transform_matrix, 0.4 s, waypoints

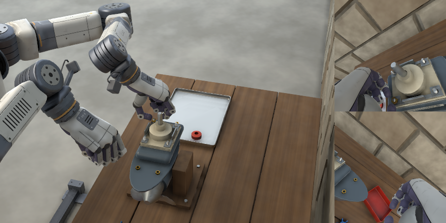R 461 -99 289, -1 0 -100, 100 -10 -1, 5, tips 17 33 106, 18 61 108, 6 44 74, -10 40 66, -21 39 60. L 516 148 209, 0 0 -100, -98 -22 0, 5, tips 18 -33 107, 18 -61 107, 6 -43 75, -10 -40 66, -21 -39 60. Base. Camera 766 -800 1012, -17 76 -62, 98 20 -3
right matrix: 0.099 0.995 -0.005 0.461 0.995 -0.099 -0.002 -0.099 -0.002 -0.005 -1.000 0.289; gripper: 0.005; thumb: 0.017 0.033 0.106; index: 0.018 0.061 0.108; middle: 0.006 0.044 0.074; ring: -0.010 0.040 0.066; little: -0.021 0.039 0.060
left matrix: 0.215 -0.977 -0.001 0.516 -0.977 -0.215 -0.004 0.148 0.004 0.002 -1.000 0.209; gripper: 0.005; thumb: 0.018 -0.033 0.107; index: 0.018 -0.061 0.107; middle: 0.006 -0.043 0.075; ring: -0.010 -0.040 0.066; little: -0.021 -0.039 0.060
base: 0.000 0.000 0.000

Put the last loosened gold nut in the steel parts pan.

right matrix: 0.100 0.995 -0.006 0.462 0.995 -0.100 0.003 -0.103 0.002 -0.006 -1.000 0.288; thumb: 0.017 0.033 0.107; index: 0.019 0.061 0.107; ring: -0.010 0.040 0.065
left matrix: 0.183 -0.983 0.001 0.516 -0.983 -0.183 0.001 0.140 -0.001 -0.001 -1.000 0.211; gripper: 0.004; thumb: 0.018 -0.033 0.106; middle: 0.006 -0.044 0.074
base: 0.000 0.000 -0.001
